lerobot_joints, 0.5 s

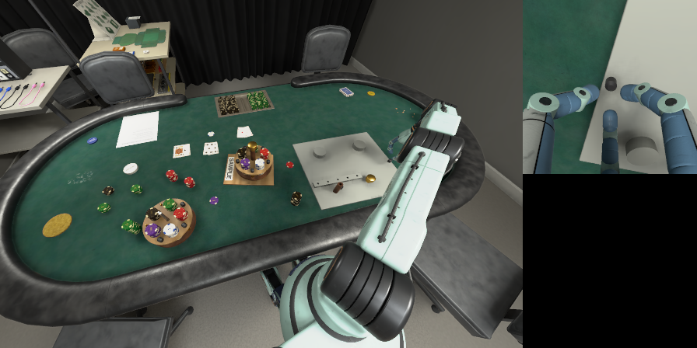R joints 66 72 31 9 71 -132, 257 -660 823, 1 -3 -100, 45 89 -2, 28, tips 0 -22 147, 19 11 147, -19 11 147. Torso joints 241. Base. Camera 39 179 1477, 51 -25 -83, -44 -90 0
{"j1.pos": 66.4, "j2.pos": 72.0, "j3.pos": 31.3, "j4.pos": 9.2, "j5.pos": 71.4, "j6.pos": -132.3, "grip.pos": 20, "thumb_x.pos": 0.0, "thumb_y.pos": -22.1, "thumb_z.pos": 146.6, "index_x.pos": 19.0, "index_y.pos": 11.1, "index_z.pos": 146.8, "middle_x.pos": -18.6, "middle_y.pos": 11.1, "middle_z.pos": 146.5, "t1.pos": 240.8, "forward.pos": 0.0, "left.pos": 0.0, "turn_left.pos": 0.0}

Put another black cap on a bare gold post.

{"j1.pos": 66.0, "j2.pos": 75.6, "j3.pos": 30.1, "j4.pos": 9.3, "j5.pos": 68.9, "j6.pos": -132.2, "grip.pos": 20, "thumb_x.pos": 0.0, "thumb_y.pos": -22.2, "thumb_z.pos": 146.6, "index_x.pos": 19.0, "index_y.pos": 11.2, "index_z.pos": 146.8, "middle_x.pos": -18.6, "middle_y.pos": 11.2, "middle_z.pos": 146.5, "t1.pos": 240.8, "forward.pos": 0.1, "left.pos": -0.1, "turn_left.pos": 0.0}
